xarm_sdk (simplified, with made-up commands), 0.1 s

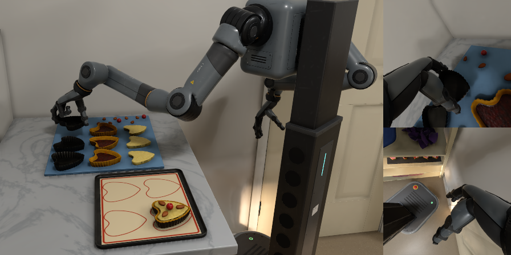R 152 -183 782, -54 4 -84, 83 20 -52, 96, tips 17 -13 122, 29 106 123, 6 107 125, -18 107 121. L 584 507 893, 0 0 -100, -87 -50 0, 94, tips 16 8 123, 29 -105 124, 6 -101 125, -13 -42 57. Base. Camera -616 1225 1432, 60 -70 -38, -75 -67 4
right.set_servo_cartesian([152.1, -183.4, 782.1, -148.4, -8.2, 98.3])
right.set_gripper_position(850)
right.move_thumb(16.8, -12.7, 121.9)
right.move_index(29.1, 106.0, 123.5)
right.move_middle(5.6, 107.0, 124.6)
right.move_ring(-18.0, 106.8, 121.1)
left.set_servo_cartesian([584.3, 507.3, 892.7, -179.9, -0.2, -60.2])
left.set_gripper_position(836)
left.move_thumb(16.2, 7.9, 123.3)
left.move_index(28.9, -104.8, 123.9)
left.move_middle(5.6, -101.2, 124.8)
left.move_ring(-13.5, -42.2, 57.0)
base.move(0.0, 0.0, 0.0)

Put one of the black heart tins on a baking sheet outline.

right.set_servo_cartesian([151.5, -183.2, 782.2, -148.4, -8.2, 98.3])
left.set_servo_cartesian([533.0, 509.5, 904.2, -179.9, -0.2, -62.0])
left.set_gripper_position(705)
left.move_thumb(17.2, -8.9, 126.3)
left.move_index(28.0, -96.9, 126.5)
left.move_middle(5.6, -92.9, 125.5)
left.move_ring(-13.3, -41.5, 57.4)
base.move(-0.1, 0.0, 0.0)
